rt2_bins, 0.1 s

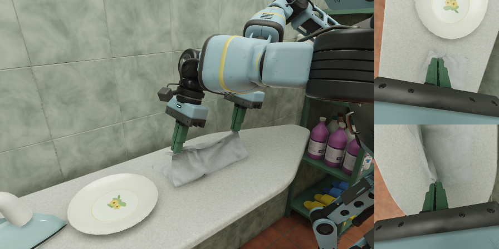R 490 106 988, 18 13 -98, 71 -70 4, 2. L 639 267 994, 24 22 -95, 71 -70 2, 2. Camera 504 785 1287, 18 -90 -40, -98 -19 -3

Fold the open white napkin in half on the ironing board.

0 136 118 124 124 130 128 252 136 118 124 128 128 128 253
